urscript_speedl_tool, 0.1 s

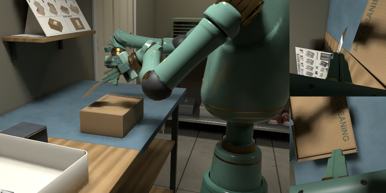R -132 336 1373, -9 89 -44, -96 5 28, 0. L -150 276 1190, -85 52 11, 50 85 -17, 0. Base. Camera 487, 0 28 96, 100 -1 0

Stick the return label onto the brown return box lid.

speedl(in_tool([0.000, 0.000, 0.000, 0.00, 0.00, 0.00]), a=5) # right
rq_move(255) # right
speedl(in_tool([0.217, 0.080, -0.107, -0.21, -0.10, -0.02]), a=5) # left
rq_move(255) # left
set_base([0.000, 0.000, 0.00])
